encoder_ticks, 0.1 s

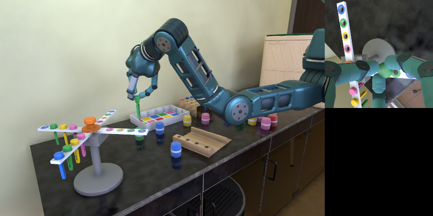R joints -82 79 67 -59 -95 -149, 323 556 308, 47 12 -88, -85 -23 -48, 13, tips 0 -9 147, 15 9 151, -16 9 151. Torso joints 375. Base. Camera -303 754 475, 86 -40 -32, -43 -90 -4
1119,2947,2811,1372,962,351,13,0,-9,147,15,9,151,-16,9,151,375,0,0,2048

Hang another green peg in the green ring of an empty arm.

1089,2980,2730,1372,985,394,0,0,-8,147,2,1,143,-2,1,144,375,0,0,2048
